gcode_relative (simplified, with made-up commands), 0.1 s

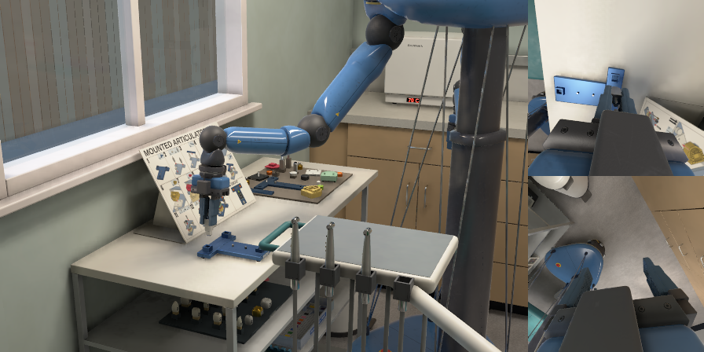R 319 -455 883, 0 0 -100, 0 -100 0, 94. L 126 813 900, -8 15 -98, 88 47 0, 18. Base. Camera -1419 1698 1563, 79 -55 -29, -57 -82 -1

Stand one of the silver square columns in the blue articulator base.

T2 G91 G1 X-2.8 Y2.8 Z-0.2 A-0.2 B-0.1 C0.5 S11.7
